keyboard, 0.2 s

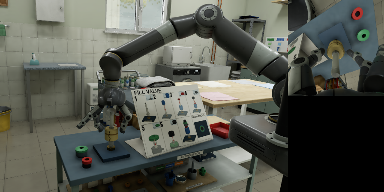R -118 363 908, 0 100 0, -100 0 2, 69, tips 0 -47 176, 30 124 157, 0 45 178, -30 124 157. Camera 1259, 1 23 97, 100 -5 0

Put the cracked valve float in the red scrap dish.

> f5 s1 x9 middle 0 -1 0
